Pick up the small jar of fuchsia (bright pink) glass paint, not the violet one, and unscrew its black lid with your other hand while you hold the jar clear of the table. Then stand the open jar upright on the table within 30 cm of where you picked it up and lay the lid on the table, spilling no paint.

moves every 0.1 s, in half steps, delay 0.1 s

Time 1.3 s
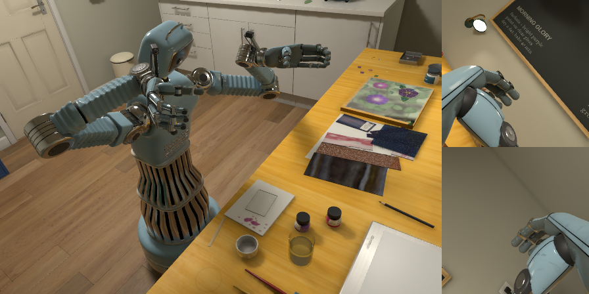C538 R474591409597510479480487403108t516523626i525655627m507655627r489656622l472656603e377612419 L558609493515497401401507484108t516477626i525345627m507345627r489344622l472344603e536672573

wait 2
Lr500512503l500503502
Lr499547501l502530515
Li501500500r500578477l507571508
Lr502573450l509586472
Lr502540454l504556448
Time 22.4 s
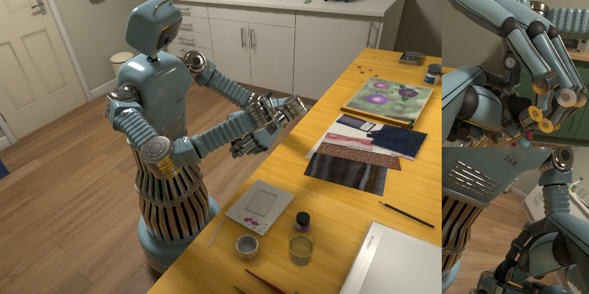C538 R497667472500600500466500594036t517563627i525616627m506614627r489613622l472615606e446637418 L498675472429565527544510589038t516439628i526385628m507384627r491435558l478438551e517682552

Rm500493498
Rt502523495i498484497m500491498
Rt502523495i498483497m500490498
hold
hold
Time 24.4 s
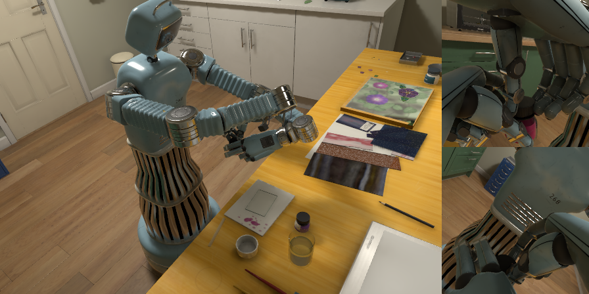C538 R498666473501600501418500558027t519569627i522619628m506607626r489609622l472611606e463623433 L497676471458565563587509548036t518436629i525382627m506384628r491435558l478438551e523658525

Rt498489501i501509500m501514500r500511500l500510500
Rt497487501i502506499m501514500l500509500
Rt496488500i502500499m502511500 Lt502478496i498519496
R500496500t496491500i501493500m501502501e502488502
R500476502m500497501e498472502
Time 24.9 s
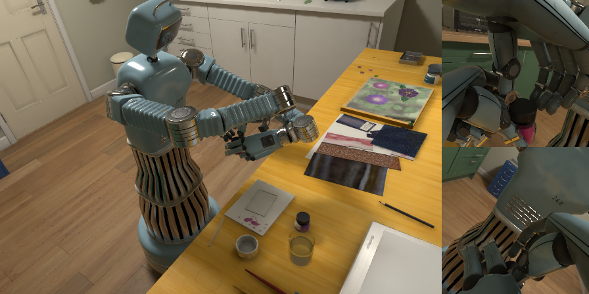C538 R497667472500600500417500556050t518558628i524627627m507624626r489621622l472624606e463623433 L498675472459565564588510547036t511438627i526385628m507384628r491435558l478438551e523658525

R502456502500504498500e494458502 L496498500500500500500t505477496
R502452502500516498500t497495499e486454494 L496500500500494500500
R500460502498528500500m500499500e476456484 L496502502500486500500e512504532
R500478500500536500500t500502500e468472474 L502500504500476500500e522504552
R500488502500538498500t501504500 L504498504500470500500
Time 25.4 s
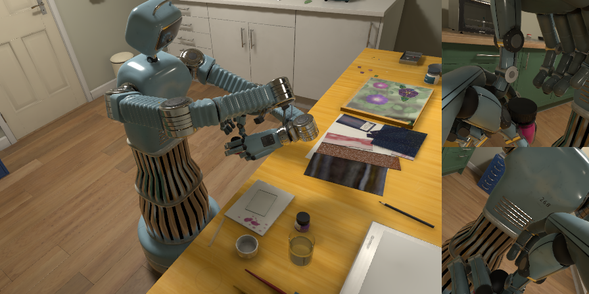C538 R497658472500600499424500565051t514553628i525620628m507621628r489621622l472624606e460613432 L497675472456565561585510551036t513438628i526385628m507385628r491435558l478438551e524658528

R498494502500536500500t502504500 L504500504500468500500
R498494500502536500500 L502500504500466502500t505477496
R500494500502536500500 L502498504500466502500
R498494500502536500500 L502498506500466500500
R498496500502530500500 L502498506500466500500
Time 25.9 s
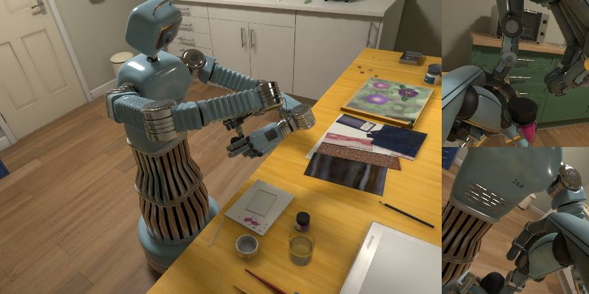C538 R497656472500600499451501587047t516558628i525620628m507621627r489621622l472624606e450611423 L497675472439565546567510574037t514438628i526385628m507385628r491435558l478438551e528663545

R498496500500520498500 L502500504500468502500
R500498500500510498500e488504490 L502500504500474502500
L502498504500480500500
L500500502500490500500
hold
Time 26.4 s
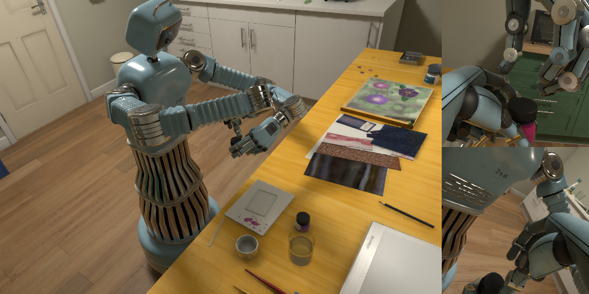C538 R497656472501600499466501594047t516558628i525620628m507621627r489621622l472624606e444611419 L498675472430565528545510589037t514438628i526385628m507385628r491435558l478438551e528667561

hold
L500498500t505477496i497519496
R498502502r500499500l500499500
R494520502i500499500m500499500 L500498500
R492538500500500502500 L500500500500498500500
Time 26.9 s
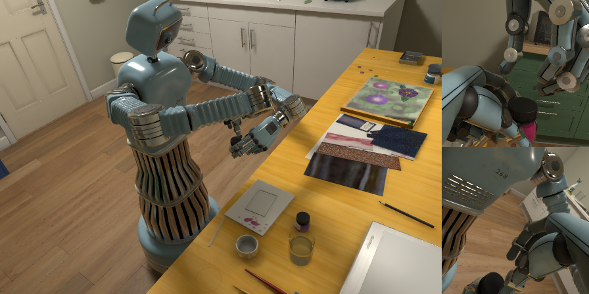C538 R497656472501600500466501594047t516558628i525620628m507621627r489621622l472624606e444611419 L497675472429565528544510589037t516438628i526385628m507385628r491435558l478438551e528667561

R494544500
R498540500
R498530500
R500520500 L500498500
hold
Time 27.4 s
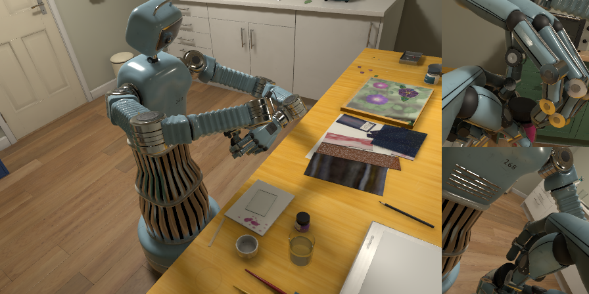C538 R496666472500600500466500594045t516558628i525620628m507620628r489620622l472623606e443615418 L498675472429565527543510590037t516439628i526385628m507386628r491435558l478438551e528667562

hold
Rt500505500i500495500m500495500r500495500l500495500
hold
Ri500495500m500495500r500495500l500495500
R498500502t500498500i500495500m500495500r500495500l500495500
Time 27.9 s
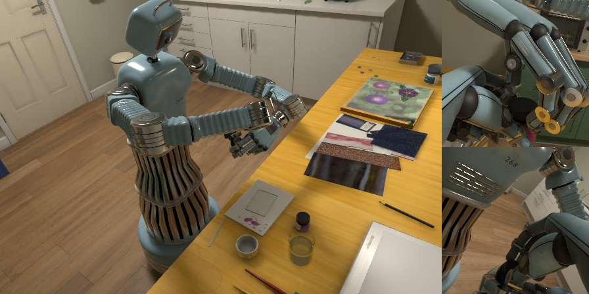C538 R496667472500600500466500594039t516561628i525616628m507616628r489617622l472619606e444616418 L498675472429565527543510589037t516439628i526385628m507386628r491435558l478438551e528667562

Ri500495500m500500499r500495500l500495500
Rt500503499i500498499m500499499r500496500l500496500
Rt501515498i499494498m500497499
Rt501525496i499488497m500492499
Rt501525495i499485497m500491498r500499500
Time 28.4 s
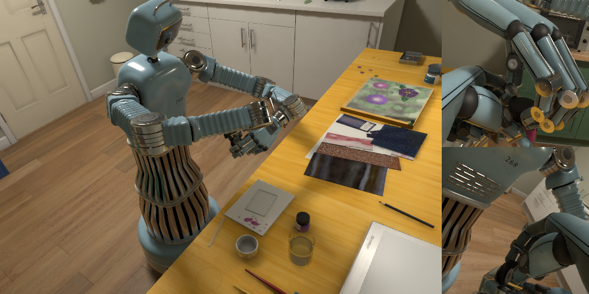C538 R496667472500600500466500594035t516562627i525612627m507614627r489610622l472613606e444616418 L498675472429565527543510589037t516439628i526385628m507386628r491435558l478438551e528667562

Rt501526495i498482497m499488498r500497500l500497500
R500500502i498482496m499487497r500496500l500496500
Rm500486497
Ri498481496
Rt501517496i498486497m500489498
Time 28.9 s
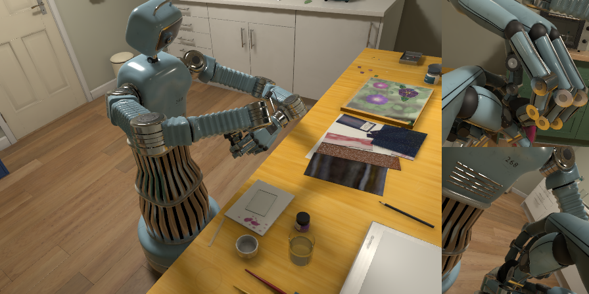C538 R496667472500600500466500594031t516567627i526612627m506615627r489606623l472609606e443616418 L498675472429565527543511589037t516439628i526385628m507386628r491435558l478438551e528667562

Rt500506499i499495499m499496499
Rt500499499i500501500m499501500r500502500l500502500
Rt500498500i500503500m500504500r500504500l500504500
Rt500497500i500505500m500505500r500506500l500506500
Rt500494501i499506500m500507500r500511500l500511500
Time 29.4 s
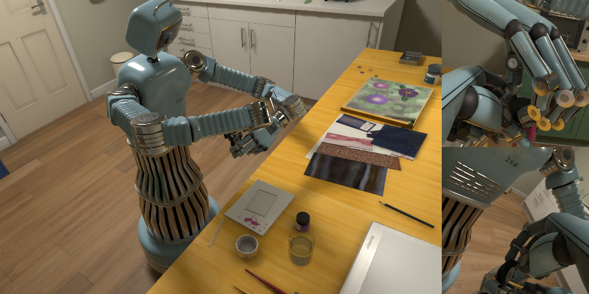C538 R496667472500600500466500594036t516563627i526614627m506617627r489608623l472611606e443616418 L498675472429565527543511589037t516439628i526385628m507386628r491435558l478438551e528667562

Ri499504500m501501500
Ri500501500m501498500r500506500l500506500
Rt501500500
R502500500t500502500
Rt500504499i500495500m500495500r500495500l500495500
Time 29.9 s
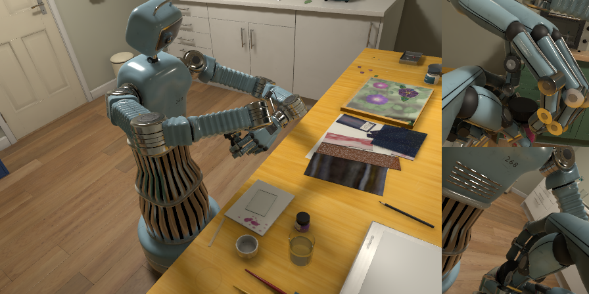C538 R496667472500600500466500594045t516557628i525619627m507619627r489619623l472622607e444616418 L498675472429565527543510590037t516439628i526385628m507386628r491435558l478438551e528667562

R502498502
R500498502t500504499i500495500m500495500r500495500l500495500
Rt500499500i500495500m500495500r500495500l500495500 Lt502476495m500515495
Rt500504500i499497500m500499500r500495500l500495500
Rt501514499i499492499m500496499
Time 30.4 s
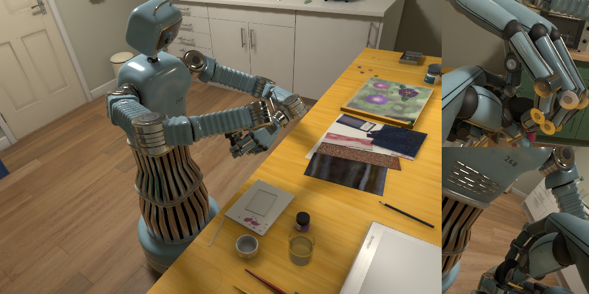C538 R496667472500600500466500594037t516560627i525613628m507613628r489612623l472614606e444616418 L498675472429565527543510590037t516439628i526385628m507386628r491435558l478438551e528667562

Rt501525496i498487497m500493498
Rt501527494i498484496m500491497
Ri498482496m500490497r500499500l500499500
Rm500488497
hold
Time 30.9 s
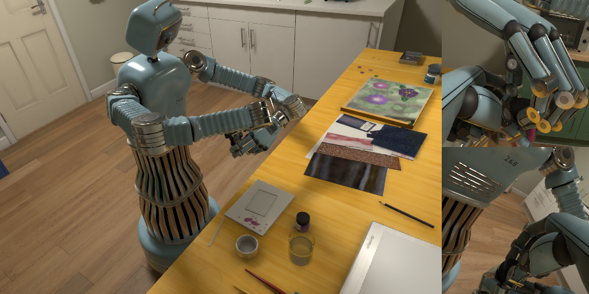C538 R496667472500600500466500594032t516566627i525614627m507615628r489609623l472612606e444616418 L498675472429565527543511590037t516439628i526386628m507385628r491435558l478438551e528667562

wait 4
R500500502500476500500 L498500496502524500500
R500500502500454500500 L496500494502548498500
R502500500500444500500 L496500492500556498500
R498498502500442500500 L494498492500558500500
R498498504498440500500 L492496494500560500500
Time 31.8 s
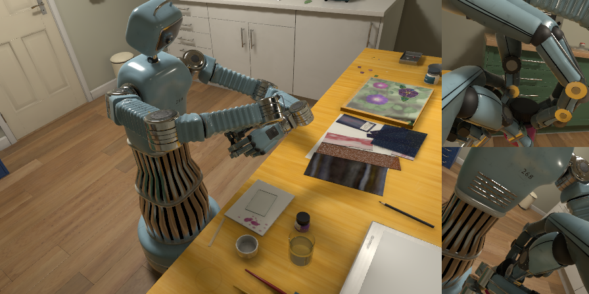C538 R497667472500600500443500582031t521567627i524614628m506614628r489609623l472611606e453618424 L498675472438565544565510576037t519439628i525385628m507386627r491435558l478438551e528664547

R500500502498444500500t494522495e553494556 L492498496500556498500t497476495e477450390
R500500502498464502500 L494498498500536498500e485460430
hold
R500500504500496500500 L498498500500504498500
hold
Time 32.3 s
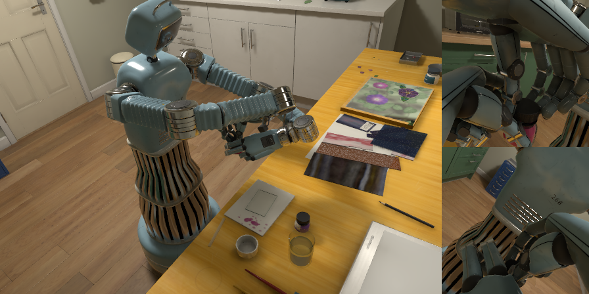C538 R497667472499600500418500557031t516567626i525613628m506616628r489609623l472611606e463618434 L497675472458565563587511548037t517439627i526385628m507385627r491435558l478438551e524656526

Rt500516497i499486497m500490498
Rt500505499i500495499m500496499
R500500502t500499500i500501500m500501500r500501500l500501500
Rt499497500i499503500m500503500r500504500l500504500
Rt499496501i499505500m500505500r500506500l500506500
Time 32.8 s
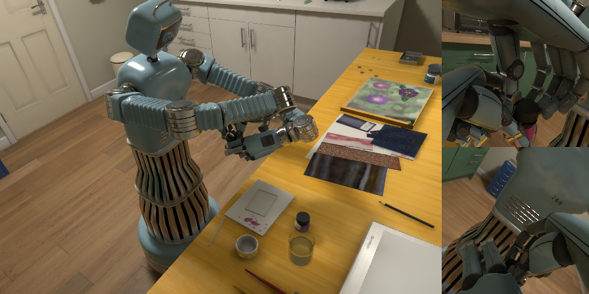C538 R497667473499600500417500556032t517566627i526614628m506616628r489609623l472611606e463618434 L497675472458566563588510547037t516439627i526385628m507385627r491435558l478438551e524656526

Rt498493501i499504500m500505500r500509500l500509500
Rt498493501i500502500m500501500
R500500502t498493500m500498499
R500500502500504498500t497494500 L498498500502498500500
R500500502500524498500m500498500 L500498502500478500500
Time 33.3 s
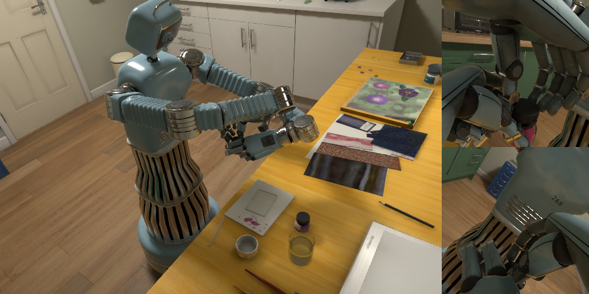C538 R496667473499600500417499556042t517561628i525619628m506620628r489619623l472621607e463617434 L498675472458565563588510547037t515439627i526386628m507385628r491435558l478438551e524656526

R500500504500544500500t497495499m500499500 L502498504500456500500
R498500502500554500500 L504498506500444500500
R496500500500556500500t501502500 L504500508500442500500
R496498498500558500500t501502500e436486451 L504500508500442500500
R498498498502554500500t501505500i500495500m500495500r500495500l500496500 L504498508500446502500
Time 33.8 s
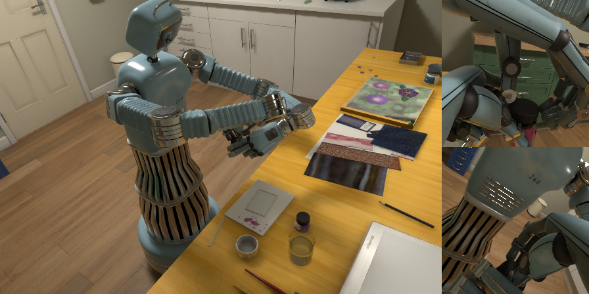C538 R496667473500600499444501583044t515558627i525619628m506618627r489619623l472622607e452617424 L497675472439566544564510576037t515438627i526386628m507385628r491435558l478438551e529663547

R498498498502534500500 L502498508500466502500
Rt501501500i500495500m500495500r500495500l500495500
Rt501502500i500498500m500499500r500495500l500494500 Lt503477497m499517495
Rt501511499i499494499m500497499
Rt501520497i499489497m500494498
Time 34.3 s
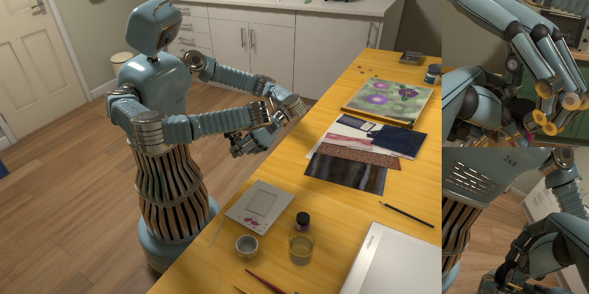C538 R496667473499600500466500594037t516561627i525614628m506614627r489613623l472617607e444615418 L498675472429565527543510590037t515438627i526385628m507384628r491435558l478438551e528666562

R500500500500496498500t501522496i499486497m500492498 L498498500500502500500
R500500502500476500500t501518496m500491498r500499500l500499500 L498498496500524500500
R500498504500454500500t501514498i499489498m500492499r500497500l500498500 L496498492500546500500e505478406
R502498502500444500500t501511498i499490498m500493499 L496500490500556500500e499468386
R502498504500442500500t501512498i498489498m500492498 L494498492500560500500
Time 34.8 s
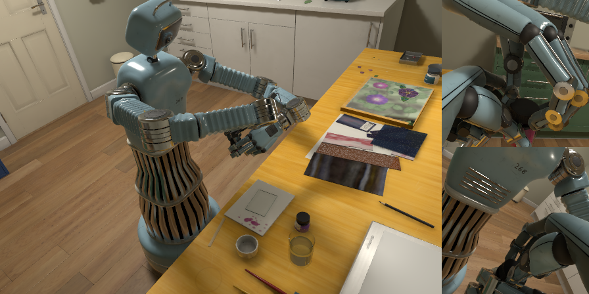C538 R496667473500600500455500589032t516566627i525613627m506615627r489610623l472612607e449616422 L497675472433565535554510584037t515439628i526386628m506385627r491435558l478438551e529664553

R502498504498440500500t501515498i498488498m500491498 L494498494500560498500
R502500504498444500500 L494498494500556498500
R500498504498466500500 L494498496500536498500
Rt501514498i499489498m500492499
R498500502500496500500t498509498i499491499m500494499
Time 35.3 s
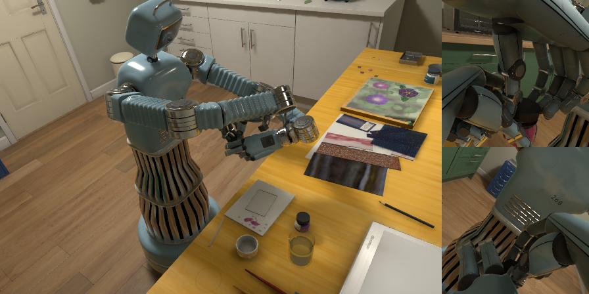C538 R497667473500600500417500555032t518566627i525613627m506614627r489608623l472611607e463617434 L497675472459565564588511546036t517438628i526386628m506385627r491435558l478438551e524656525

R500500502t498507498i499493499m500495499
Rt497505499i500494499
Rt498504500i500496500m500497500
Rt499501500i500499500m500499500
Rt500499500i500501500m500501500r500501500l500501500
Rt500497500i500503500m500503500r500504500l500504500
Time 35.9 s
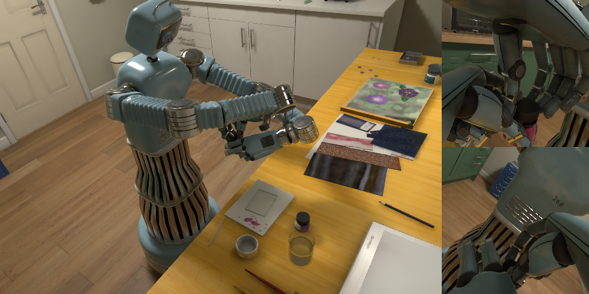C538 R497667473500600500416500554034t518564627i525614628m506615627r489608623l472611607e463617435 L497675472460565564589510545036t517438628i526385628m506385627r491435558l478438551e524656525

Rt499495500i500505500m500505500r500506500l500506500
Rt497493500i500506500m500506500r500510500l500509500
R500500502500504500500t496494500i500502500m500502500 L498498500500498500500
R498500502500524498500t496495500m501499500 L500498502500478500500
R498500500500546498500t495496500 L502498504502454500500
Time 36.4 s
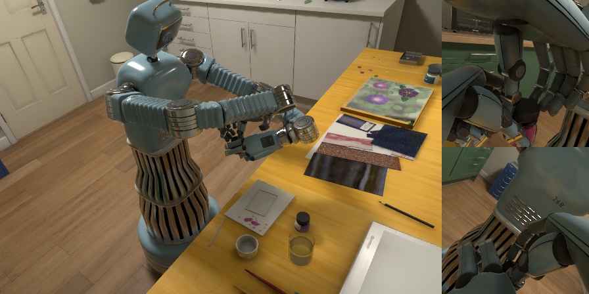C538 R497667473499600500417499555043t519560628i525620628m506621627r489618623l472620607e463617434 L498675472459565564588510546036t516439628i526386628m506385627r491435558l478438551e524656525

R496500500500556500500 L504498506500444500500
R496500498500558500500t500501500m500499500 L506498508500440500500e519528624
R496498496500560500500t501503500 L506498510500440502500e511522626
R496498496502556500500t502505500i500495500m500495500r500495500l501496500 L504498510500444502500
R498500498502534500500m500495500 L502498506500466502500
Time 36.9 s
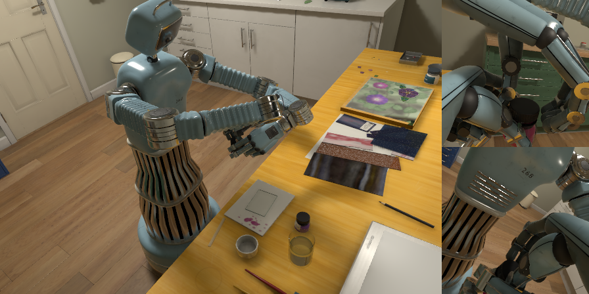C538 R496667473500600499453501588044t515558628i525619628m507619628r489619623l472621607e449616421 L498675472434565537556510582036t516438628i526386628m506385627r491435558l478438551e529663554

R498500500502512500500t501504499i500495499m500495499r500495500l500496500 L500498502500488500500
Rt500499500i500500499m500500499r500495500l500495500 L500500500
Rt500508499i499495499m500497499
Rt501518498i499489498m500494499
R500498500500496500500t502526495i498484497m499491498 L500500500500504502500
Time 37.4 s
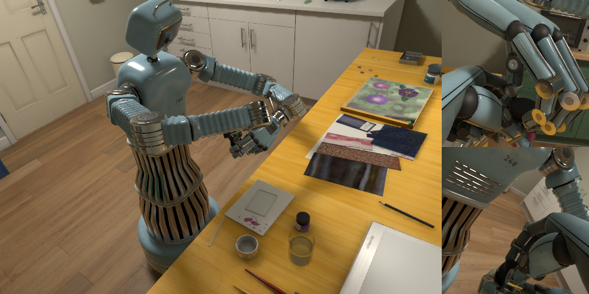C538 R496667473500600500467500594038t516561627i525614627m507615627r489611623l472615607e443615418 L498675472429565527543510590036t516438628i526386628m506385627r491435558l478438551e529664563

R500498502500476500500t502523496m499491498 L498500496500524500500
R502498502500454500500t502523495i498482497m500487498r500497500l500497500 L496500492500546500500
R502498502500444500500t501521495i499482497r500494500l500494500 L496500492500556500500
R502498504500440500500t501516496i499485497m500488498 L494498492500558500500
R500498506498440500500t501512498i499488498m500490498 L492498494500560498500
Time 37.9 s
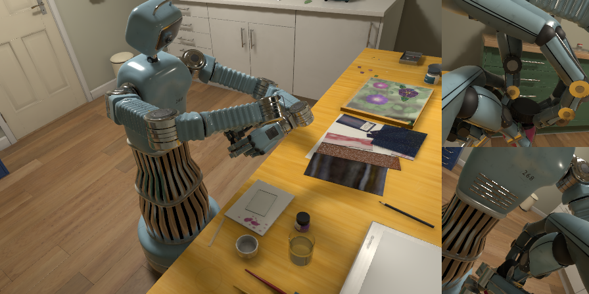C538 R496667473500600500446500584031t516566627i524614627m506615628r489608623l473611607e453617424 L498675472436565542562511578036t516439628i526386628m506385627r491435558l478438551e528662546

R502498504498444500500t501508499i499492499m500493499 L492498494500556498500
R500498502498464500500t500503500i500497500m500498500r500501500l500501500 L494498496500536498500
Rt499500500i500501500m500502500r500503500l500502500
Rt498498500i500503500m500504500r500505500l500505500
Rt498497500i500504500m500505500r500505500l500505500
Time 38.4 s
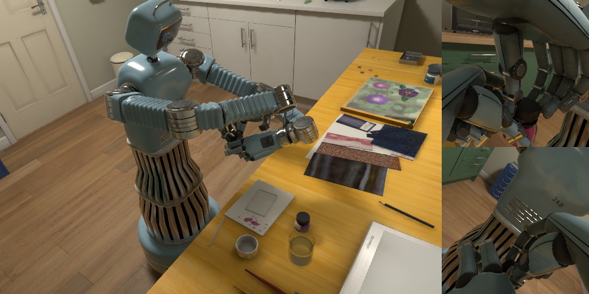C538 R496667473499600500416499554034t518564627i525614628m507615628r489606623l473608607e463618434 L497675472459565564588511545036t517438628i526386628m506385627r491435558l478438551e524656525

Rm500503500l500504500
Rt497497500m500501500
hold
R502500502500504498500 L498496498500498500500
R500498502500524498500t496498500 L500498500500478500500
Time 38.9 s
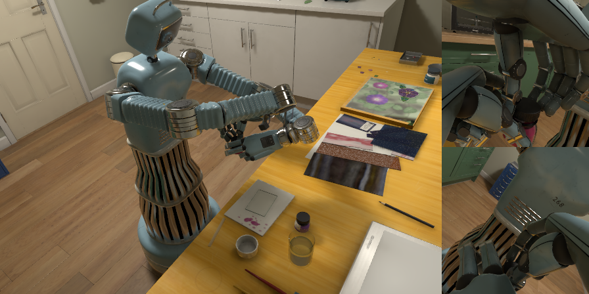C538 R496667473499600499416500554040t518562627i525618628m507619628r489610623l472614607e463618434 L497675472459565564588511545036t516439628i526386628m506385627r491435558l478438551e524656525

R498498502502546498500e460490458 L504498504500456500500e529524592
R498498500502556500500t497498500 L506498508502444500500
R496496498500558500500 L506498508502440500500
R496498496500558500500t501500500 L504498508500440500500
R496498496502554500500t502504499i500495499m500495499r500501500l500501499 L502498508498444500500
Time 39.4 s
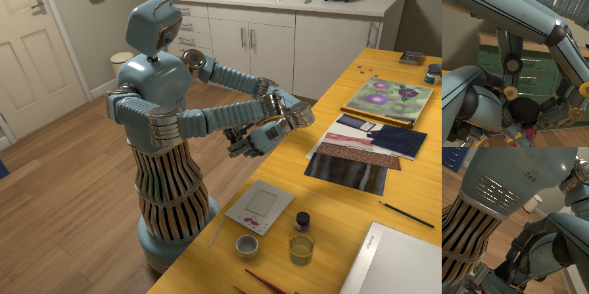C538 R496666473500600499448501585043t513559627i525618628m507619628r489610623l473614607e452616424 L498675472436565541561509579036t516439628i526386628m506385627r491435558l478438551e529662547

R496500498502534500500 L502498506498466502500
Rt502505500i500495500m500495500 L500498502500488502500
R500500498500502500500t501500500i500499500m499500500r500499500l500499500 L500500500
Rt501510499i499494499m500497499
Rt502520497i498488498m500494498
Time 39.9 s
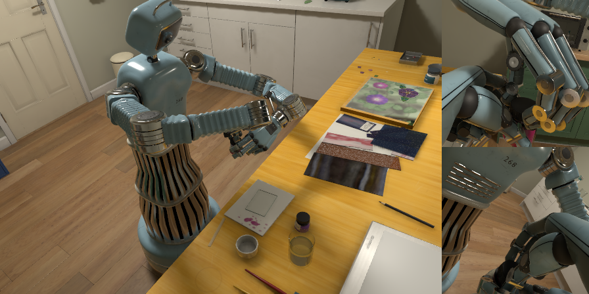C538 R496666473500600500466500594036t515563627i525614627m506616628r489611623l472614606e443615418 L497675472429565527543510590036t516439628i526386628m506385627r491435558l478438551e529665563

R500498500500496500500t502527495i498483497m500491498 L500498500500504500500
R500498502500476500500t502523495 L500498496500524500500
R500498504500454500500t502522495i498482497m500489498r500497500l500496500 L498500492500546500500
R502500504500444500500t501517496i499485498m500490498 L496500490500556500500t501476495m500515496
R502498504500440500500t501513497i499488498m500491498 L494498492500558500500
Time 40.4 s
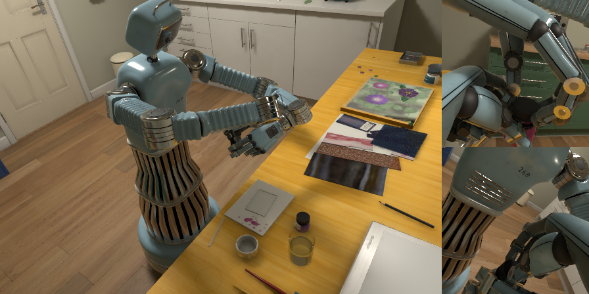C538 R496666473500600500451500587031t515568627i525614627m506616627r489609623l472613606e449616422 L498675472435565539558510581036t516439628i526386628m506385627r491435558l478438551e529664553

R500498506500440500500t501510498i499490499m500493499 L492498492500560498500
R500498506500444500500t501506499i499493499m500495499e551492556 L492498494500556498500
R500492504500464500500t501508499i499492499m500494499 L494498496500536498500
R500488504t500513498i498490499m500493499e508478518
R498492502t500515497i498488498m500492498
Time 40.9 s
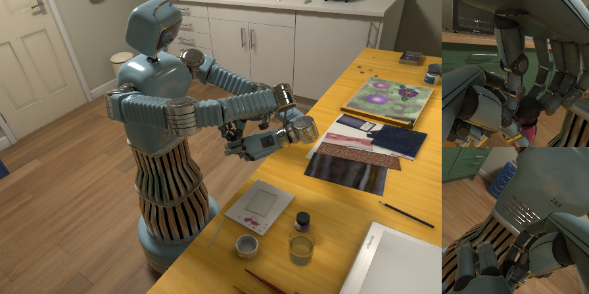C538 R497665473500600501416500554032t516566627i526613627m506615628r489607623l472610606e463615434 L497675472459565564589511545037t515439627i526386628m507385627r491435558l478438551e524656525

Rt500516497
hold
Rt501514498
R500496502t502515498 L500498500
R498486502t502517497i499486498m501491498
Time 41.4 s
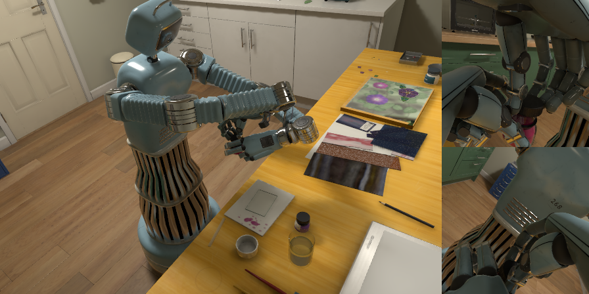C538 R497665473500600500416500554031t515567626i525613627m506615628r489607623l472610606e463613435 L497675472460565564589510545037t515439627i526386628m507385628r491435558l478438551e524656524

R496472500498502500500t502516497
R490460494498510500500t502515497i498487498 L504500500500496500500
R486454486500522500500t502514498i498489498 L508500498500490500500
R484468472502538500500t502513498m500492498 L514502498502484500500
R484486460502550500500i498490498 L520504498502478498500e514502536
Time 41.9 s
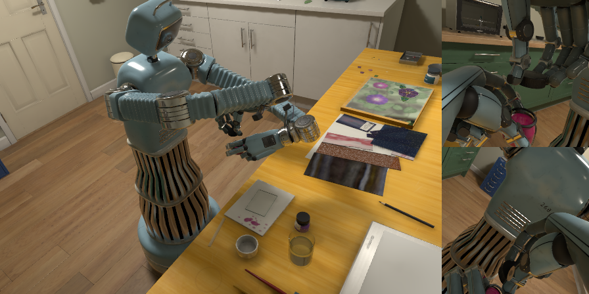C538 R495657472500600499420501561031t515566627i526613628m507615628r489607623l472610606e459609432 L498675472458565563587510548037t514439627i526386628m507385628r491435558l478438551e524656525

R484498452500556500500t501512498 L528506496500470498500e518504548
R482500452500556500500 L532506496500464500500t504476496i497518495e519510556
R482502452500556500500 L534506498500462500500e515514560
R484502452502556500500 L534506498500462500500e513514562
R484502452502556500500 L532506496500462500500e511512562
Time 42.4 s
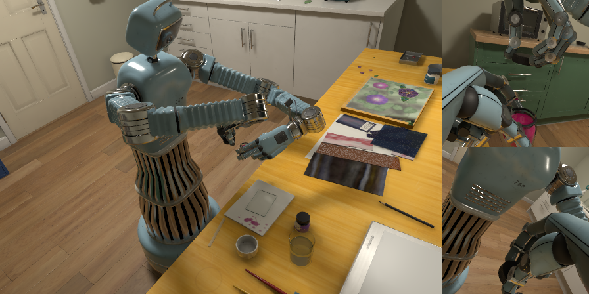C538 R490655459500600499465501594032t515566627i525613627m507615627r489607623l472610606e438607417 L506677470441565547568509573037t516439628i525385628m507385628r491435558l478438551e528658538

R482502452500556500500 L532506496502462500500e507512562
R480504446500556500500 L532506498502462498500
R479508438500554500500 L532506498500462498500
R477520416500550500500 L532506498500462500500
R475530396500546500500 L532506498500462500500
